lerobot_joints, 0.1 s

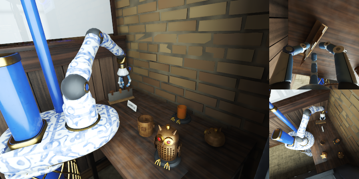R joints -66 51 -14 73 14 56 132, 366 487 126, 0 1 -100, 13 -99 -1, 32, tips 0 -23 147, 21 12 147, -21 12 147. Torso joints 580. Base. Camera 145 -647 561, 24 89 -38, 96 -29 -7
{"j1.pos": -66.2, "j2.pos": 51.3, "j3.pos": -14.4, "j4.pos": 73.3, "j5.pos": 13.8, "j6.pos": 56.4, "j7.pos": 132.1, "grip.pos": 22, "thumb_x.pos": 0.0, "thumb_y.pos": -23.3, "thumb_z.pos": 146.9, "index_x.pos": 20.6, "index_y.pos": 12.0, "index_z.pos": 146.9, "middle_x.pos": -21.4, "middle_y.pos": 12.1, "middle_z.pos": 147.1, "t1.pos": 580.1, "forward.pos": 0.0, "left.pos": 0.0, "turn_left.pos": 0.0}

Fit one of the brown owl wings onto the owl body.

{"j1.pos": -65.9, "j2.pos": 52.9, "j3.pos": -14.0, "j4.pos": 73.3, "j5.pos": 14.2, "j6.pos": 54.8, "j7.pos": 131.8, "grip.pos": 15, "thumb_x.pos": 0.0, "thumb_y.pos": -17.3, "thumb_z.pos": 146.9, "index_x.pos": 15.5, "index_y.pos": 9.0, "index_z.pos": 146.9, "middle_x.pos": -15.4, "middle_y.pos": 9.1, "middle_z.pos": 147.1, "t1.pos": 580.1, "forward.pos": 0.0, "left.pos": 0.0, "turn_left.pos": 0.0}
